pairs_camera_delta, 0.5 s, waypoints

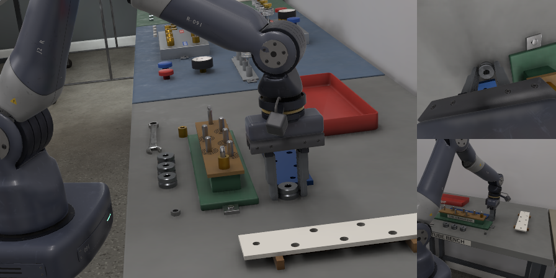R 123 78 1066, 10 94 34, -99 12 -6, 35. Base. Camera 454, -9 -94 -34

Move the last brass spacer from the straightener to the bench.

position x=-2 y=-20 z=-8 grip=+12 | base forward=+0 left=+0 turn_left=+0.0
